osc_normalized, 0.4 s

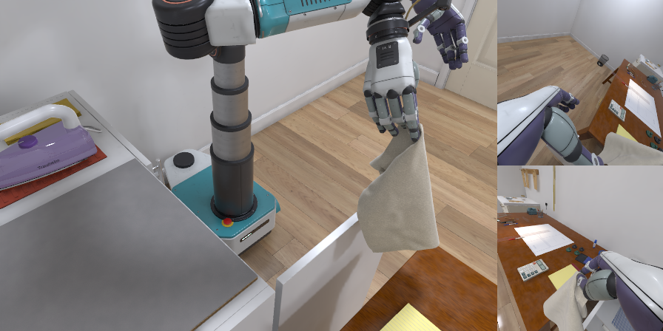R 662 -150 1090, 41 20 -89, 44 -90 0, 0, tips 21 68 111, 21 84 123, 4 48 121, -12 67 119, -28 71 107. L 570 104 1097, 43 -76 -49, -66 -64 40, 93, tips 15 10 122, 21 -103 119, 4 -105 123, -13 -106 119, -28 -102 98. Camera 882 -712 1491, -54 49 -68, 67 74 0

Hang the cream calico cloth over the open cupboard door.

[-0.099, 0.000, -0.558, -0.013, 0.027, -0.001, 1.00, 0.000, 0.000, 0.000, 0.000, 0.000, 0.000, 0.000, 0.000, 0.000, 0.000, -0.009, -0.003, 0.000, 0.000, 0.000, 0.000, 0.000, 0.000, 0.000, 0.000, 0.000, -1.00, 0.000, 0.000, 0.000, 0.000, 0.000, 0.000, 0.000, 0.000, 0.000, 0.000, 0.000, 0.000, 0.000, 0.000, 0.000]
